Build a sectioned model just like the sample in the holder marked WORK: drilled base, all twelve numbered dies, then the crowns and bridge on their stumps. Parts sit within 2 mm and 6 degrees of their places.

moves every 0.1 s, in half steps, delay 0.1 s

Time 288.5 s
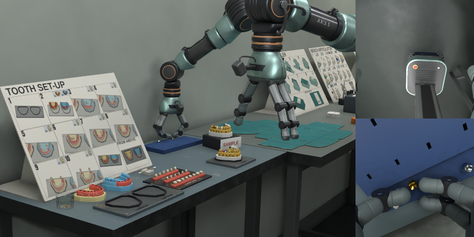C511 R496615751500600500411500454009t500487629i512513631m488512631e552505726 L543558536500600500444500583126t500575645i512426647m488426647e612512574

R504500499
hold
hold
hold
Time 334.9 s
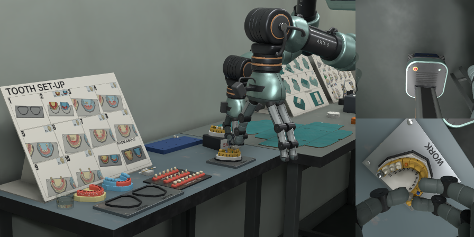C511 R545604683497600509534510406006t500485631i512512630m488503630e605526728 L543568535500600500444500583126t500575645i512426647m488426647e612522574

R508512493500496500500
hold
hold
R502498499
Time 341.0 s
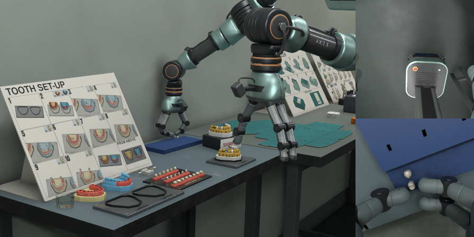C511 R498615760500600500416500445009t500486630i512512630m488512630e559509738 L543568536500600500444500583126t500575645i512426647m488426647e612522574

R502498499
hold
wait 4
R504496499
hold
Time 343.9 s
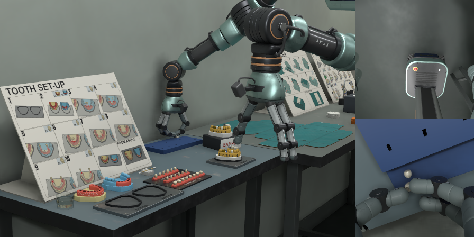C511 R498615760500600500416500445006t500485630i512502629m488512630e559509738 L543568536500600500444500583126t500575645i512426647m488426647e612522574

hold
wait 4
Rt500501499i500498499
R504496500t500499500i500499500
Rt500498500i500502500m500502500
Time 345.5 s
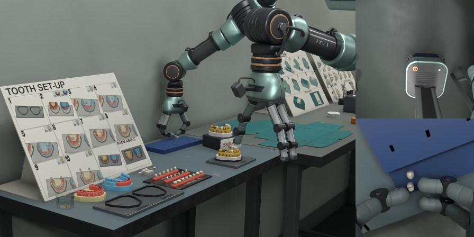C511 R499616760500600500416500445010t500485629i512512630m488512630e559509739 L543568536500600500444500583126t500575645i512426647m488426647e612522574

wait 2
Ri500498501
hold
Ri500497501
Ri500497500
Ri500496499
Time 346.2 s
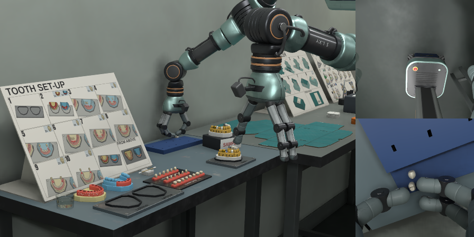C511 R499615760500600500416500445008t500486630i512509632m488512630e559509739 L543568536500600500444500583126t500575645i512426647m488426647e612522574

Ri500496499
Ri500496499
Ri500496499
Ri500496499
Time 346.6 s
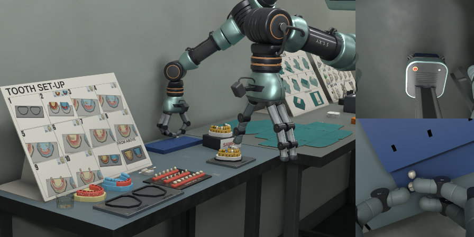C511 R499615760500600500416500445005t500486630i512505630m488512630e559509739 L543568536500600500444500583126t500575645i512426647m488426647e612522574

Ri500496498
Ri500496498
hold
hold
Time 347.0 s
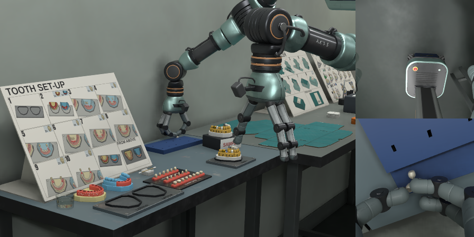C511 R499615760500600500416500445005t500485630i512503630m488512630e559509739 L543568536500600500444500583126t500575645i512426647m488426647e612522574

Ri500499500
R504498500t500499500i500501500m500501500
Rt500498500i500503500m500502500
Rm500499500
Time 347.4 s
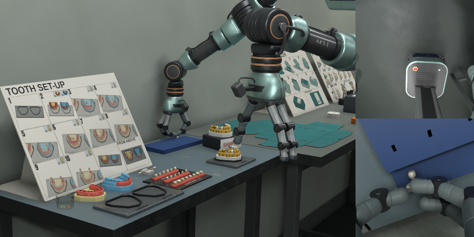C511 R499615760500600500416500445007t500484630i512504630m488513630e559509739 L543568536500600500444500583126t500575645i512426647m488426647e612522574

Rt500499500i500504500m500499500
Rt500502499i500507500m500499500
Rt500503499i500507500
Ri500497500
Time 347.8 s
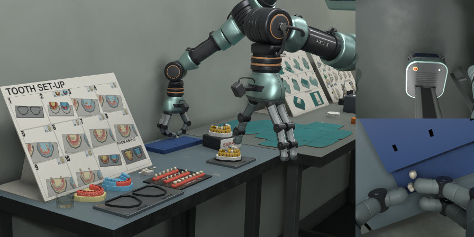C511 R499616760500600500416500445009t500485630i512510630m488512630e559509739 L543568536500600500444500583126t500575645i512426647m488426647e612522574

Ri500498501
hold
Ri500497500
hold
Ri500497499
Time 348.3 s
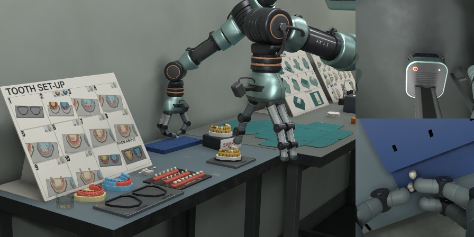C511 R499616760500600500416500445006t500486629i512507630m488512630e559509739 L543568536500600500444500583126t500575645i512426647m488426647e612522574

Ri500497499
Ri500497499
Ri500497499
Ri500497499
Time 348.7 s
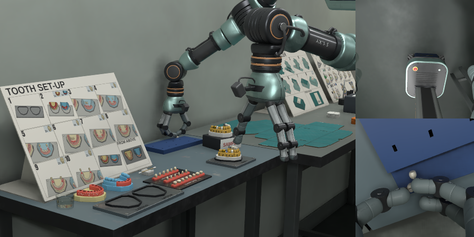C511 R499616760500600500416500445005t500486630i512504630m488512630e559509739 L543568536500600500444500583126t500575645i512426647m488426647e612522574

hold
hold
R503486501
R503474501
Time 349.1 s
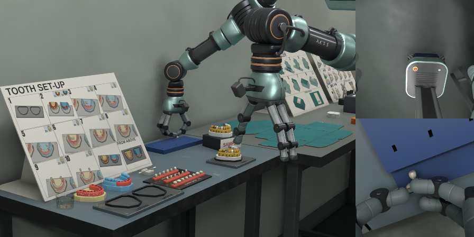C511 R499615760500600500416500445005t500485630i512503630m488512630e560508740 L543568536500600500444500583126t500575645i512426647m488426647e612522574

R503462501
R505458496
R505468492
R508478482502500499500
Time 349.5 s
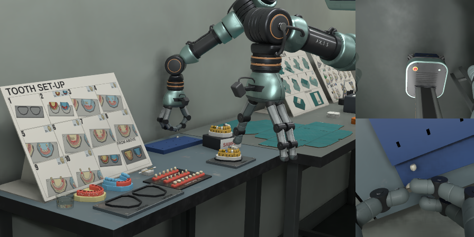C511 R500608760500600500416500445005t500485630i512503630m488512630e562501747 L543568536500600500444500583126t500575645i512426647m488426647e612522574

R517484455502500495500
R528484426504500492500
R532492413505500492500
R530500416505500492500
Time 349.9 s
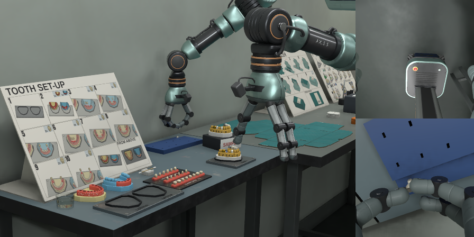C511 R503606749504600503417504445005t500485630i512503630m488512630e564498750 L543568536500600500444500583126t500575645i512426647m488426647e612522574

R525508435
R519512452500500496500
R509516478
R505518492
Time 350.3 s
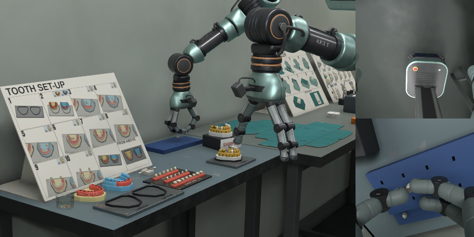C511 R508608737508600505417509445005t500485630i512503630m488512630e566503747 L543568536500600500444500583126t500575645i512426647m488426647e612522574

R504520499
R503522501
R503514501
R502506499
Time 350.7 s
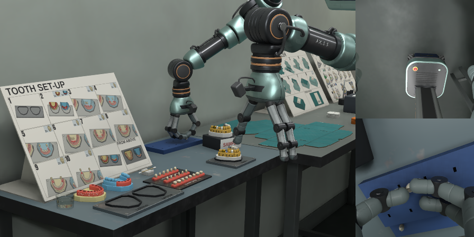C511 R508613736508600504417509445005t500485630i512503630m488512630e567508744 L543568536500600500444500583126t500575645i512426647m488426647e612522574

hold
hold
hold
R504496500i500499500
R507496502502500499500t500499500i500499500
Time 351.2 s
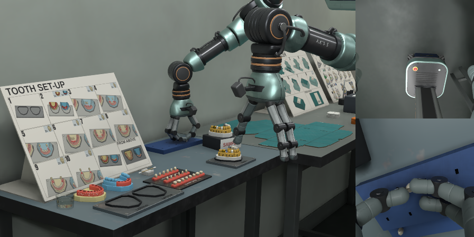C511 R508613736508600504417509445005t500485630i512503630m488512630e567508744 L543568536500600500444500583126t500575645i512426647m488426647e612522574

Rt500498500i500502500m500502500
Rt500498500m500501500
Rt500501500i500508500m500499500
Ri500508501m500499500
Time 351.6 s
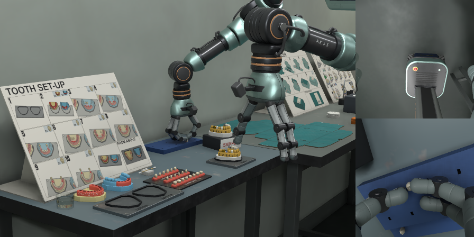C511 R508613737508600505417510445008t500484630i512504630m488513630e567508744 L543568536500600500444500583126t500575645i512426647m488426647e612522574

R503496501t500502500
R503486501
R502476499501504502500i500502500
R503478497499518503500i500501500
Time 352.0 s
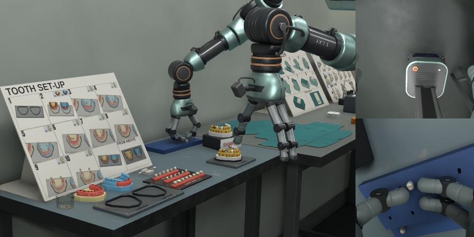C511 R508612737508600505417510445009t500486630i512511630m488512630e567506745 L543568536500600500444500583126t500575645i512426647m488426647e612522574

R503488497497534503500
R504494494496558508500
R504496494497578510500t500501499
R505496492498584511500
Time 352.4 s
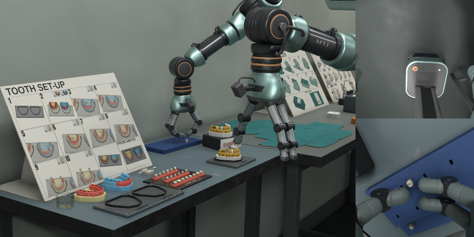C511 R508610736505600502403506475010t500486630i512512630m488512630e568502748 L543568536500600500444500583126t500575645i512426647m488426647e612522574

R505498492499576509500
R505498496500552506500
R501498497500530504500
R502498499
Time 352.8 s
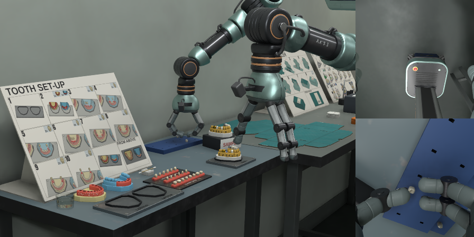C511 R509610735500600500402500521009t500486629i512512630m488512630e569501750 L543568536500600500444500583126t500575645i512426647m488426647e612522574

hold
R504498499500500500500
hold
hold
R505500502
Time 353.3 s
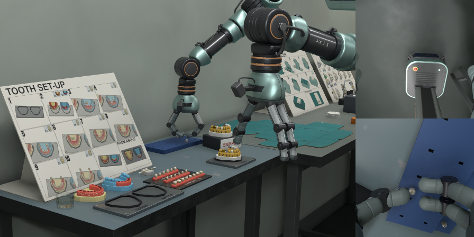C511 R509610734500600500403500524009t500486629i512512630m488512630e569501750 L543568536500600500444500583126t500575645i512426647m488426647e612522574

R508502504
R507506502500502500500
R504508500
R502508499
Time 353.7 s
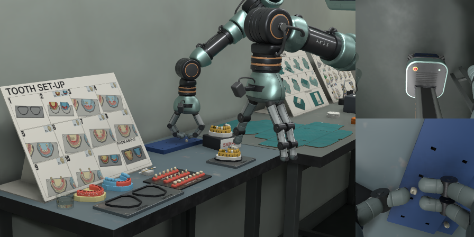C511 R509612735500600500403500525009t500486629i512512630m488512630e569502749 L543568536500600500444500583126t500575645i512426647m488426647e612522574

R502508499
R502506499
R502504499
hold
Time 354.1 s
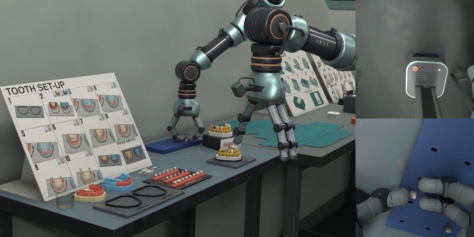C511 R509613735500600500403500525009t500486629i512512630m488512630e570504748 L543568536500600500444500583126t500575645i512426647m488426647e612522574

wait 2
Rm500498501
hold
Rm500498501
Rm500497500
Rm500497499
Rm500496499
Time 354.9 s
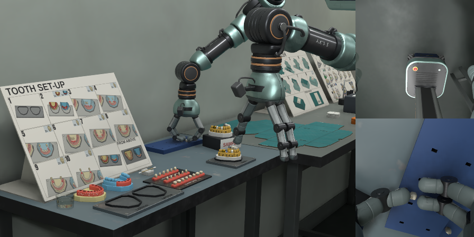C511 R509614735500600500403500525007t500486629i512512630m488509631e570505747 L543568536500600500444500583126t500575645i512426647m488426647e612522574

hold
Rm500497499
Rm500497499
Rm500497499
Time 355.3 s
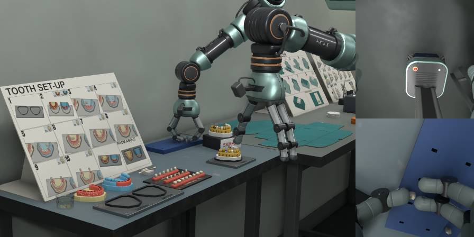C511 R509614735500600500403500525006t500486629i512512630m488506630e570505747 L543568536500600500444500583126t500575645i512426647m488426647e612522574

hold
hold
Rm500497500
Rm500496498
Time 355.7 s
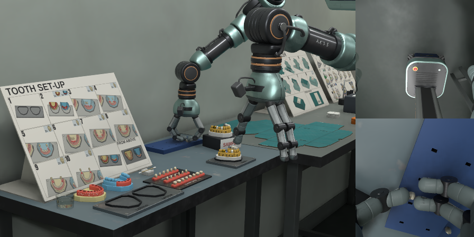C511 R509614735500600500403500525006t500486629i512512630m488506631e570505747 L543568536500600500444500583126t500575645i512426647m488426647e612522574

Rt500501500
Rm500497498
hold
hold
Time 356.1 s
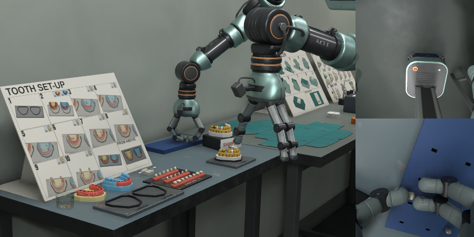C511 R509614735500600500403500525007t500485630i512512630m488505631e570505747 L543568536500600500444500583126t500575645i512426647m488426647e612522574

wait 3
R504484499
R504472499500498500500
R507472495500494500500
R510476486500486500500
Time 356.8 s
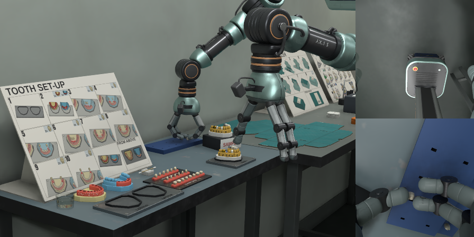C511 R509610735500600500403500524007t500485630i512512630m488505631e569500750 L543568536500600500444500583126t500575645i512426647m488426647e612522574

R525476463500464500500
R539476438499440498500
R551480419500422496500
R557486408500410496500
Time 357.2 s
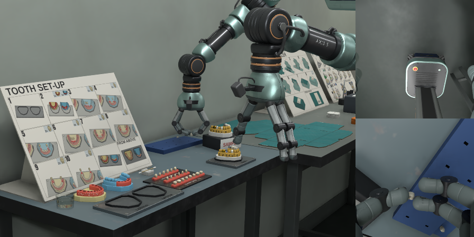C511 R515606725501600500400501491007t500485630i512512630m488505631e570497753 L543568536500600500444500583126t500575645i512426647m488426647e612522574

R562488402500404496500
R563488400500402496500
R563490400501402497500
R561490400501402497500
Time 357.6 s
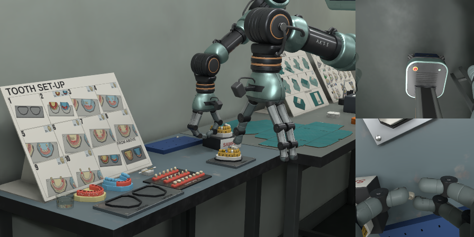C511 R527604705503600502429504429007t500485630i512512630m488505630e580508748 L543568536500600500444500583126t500575645i512426647m488426647e612522574

R555492409503410497500
R550496417503420497500
R539504438502440499500
R530510455502456499500
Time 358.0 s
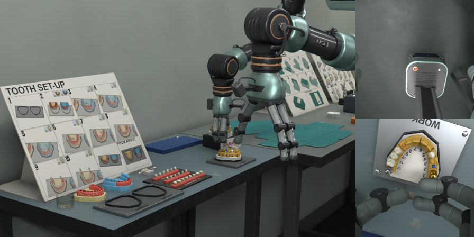C511 R538603686502600505484506401006t500485630i512512630m488505630e595524733 L543568536500600500444500583126t500575645i512426647m488426647e611522574

R519512476502474499500
R509510490500490500500
R504506499
hold
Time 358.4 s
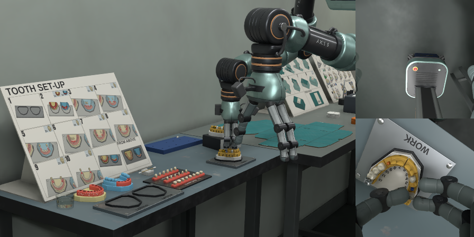C511 R541605682502600506500506400006t500485630i512512630m488505630e599527728 L543568536500600500444500583126t500575645i512426647m488426647e611522574

R503500501500500500500
hold
R502498499
R502498499504510500500
R501502497508518499500
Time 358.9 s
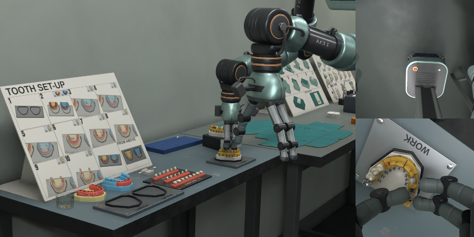C511 R541606682502600507499507400006t500485630i512512630m488505630e599528727 L543568536500600500444500583126t500575645i512426647m488426647e611522574

R501504497506512500500
R502506499503504501500
R504506500
R503506501
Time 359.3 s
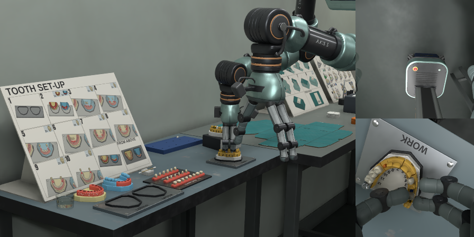C511 R541607681502599510492510401006t500485630i512512630m488505630e600529724 L543568536500600500444500583126t500575645i512426647m488426647e611522574

R503504501
R502504499
R502502499
hold
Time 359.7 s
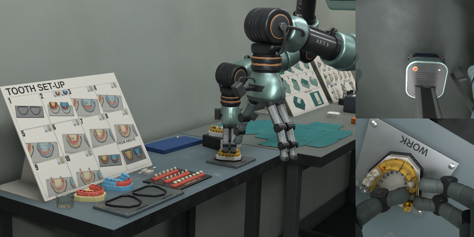C511 R541608681502599510492510401006t500485630i512512630m488505630e600530723 L543568536500600500444500583126t500575645i512426647m488426647e611522574

hold
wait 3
R501500502
hold
R502498499
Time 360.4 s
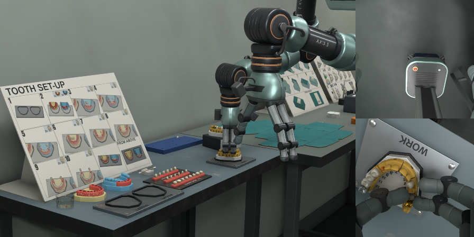C511 R541609682502599510492510401006t500485630i512512630m488505630e600530724 L543568536500600500444500583126t500575645i512426647m488426647e611522574

hold
Rm500498499
R503498503t500501500m500499500
Rt500499500i500501500m500501500
